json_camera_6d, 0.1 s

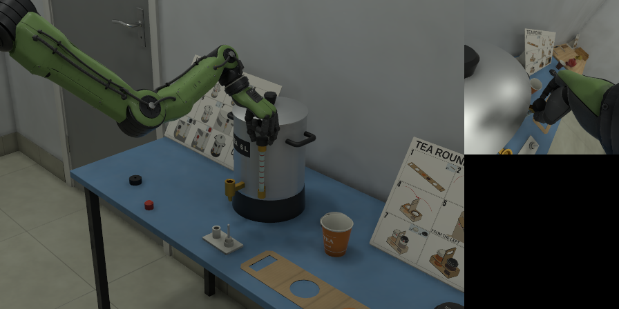R 75 -41 1784, 2 89 46, 87 21 -45, 18, tips 14 25 125, 15 71 125, 7 45 69, -10 41 62. Base. Camera 1026, -1 -90 -44
{"arm": {"position": [0.075, -0.041, 1.784], "rotation": [0.497, -0.404, 0.768, 0.867, 0.211, -0.451], "gripper": 0.018, "thumb": [0.014, 0.025, 0.125], "index": [0.015, 0.071, 0.125], "middle": [0.007, 0.045, 0.069], "ring": [-0.010, 0.041, 0.062]}, "base": [0.000, 0.000, 0.000]}

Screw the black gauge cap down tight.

{"arm": {"position": [0.076, -0.041, 1.784], "rotation": [0.498, -0.402, 0.768, 0.867, 0.212, -0.451], "gripper": 0.017, "thumb": [0.002, 0.027, 0.125], "index": [0.026, 0.069, 0.125], "middle": [0.007, 0.045, 0.070], "ring": [-0.010, 0.041, 0.062]}, "base": [0.000, 0.000, 0.000]}
